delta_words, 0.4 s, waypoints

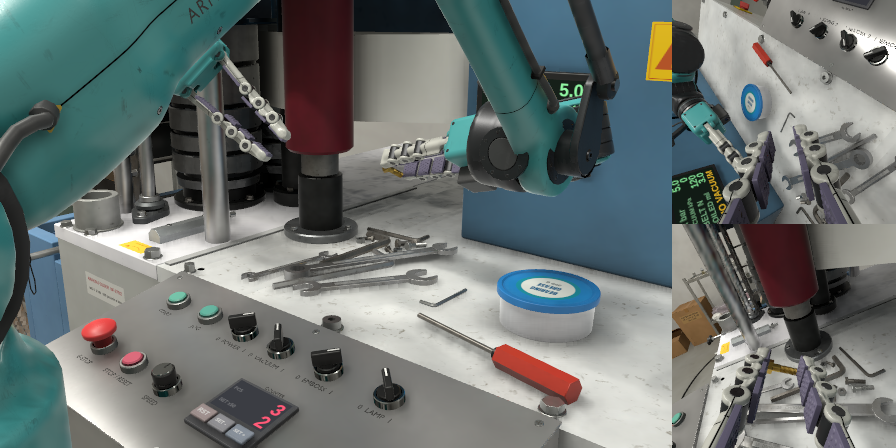R 89 195 902, -61 28 75, 76 49 43, 29. L -85 147 836, 69 66 -30, -70 71 -7, 21. Camera 354, 0 29 96, 100 1 0

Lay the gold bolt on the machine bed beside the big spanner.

R left 11 up 46 near 60 tipaway 10 cw 6 tipleft 20 close 8 L right 53 up 22 away 5 tipnear 21 ccw 8 tipright 13
